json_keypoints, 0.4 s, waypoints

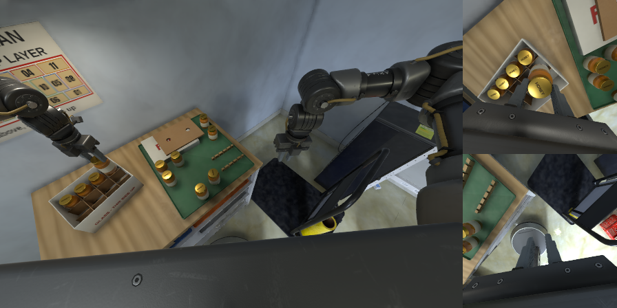R 441 -240 221, 0 0 -100, 0 -100 0, 22. L 506 507 208, 0 0 -100, -12 -99 0, 45. Base. Head -5 55. Camera 123 -6 727, 57 -5 -82, -8 -100 0
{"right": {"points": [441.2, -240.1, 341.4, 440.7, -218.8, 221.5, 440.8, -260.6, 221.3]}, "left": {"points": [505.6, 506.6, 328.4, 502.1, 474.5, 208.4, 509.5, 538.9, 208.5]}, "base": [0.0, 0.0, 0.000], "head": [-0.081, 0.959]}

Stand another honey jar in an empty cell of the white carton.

{"right": {"points": [440.8, -240.1, 341.6, 440.3, -218.8, 221.7, 440.5, -260.6, 221.5]}, "left": {"points": [503.4, 506.6, 271.0, 500.6, 480.1, 150.9, 506.8, 533.4, 151.0]}, "base": [0.1, 0.0, 0.000]}
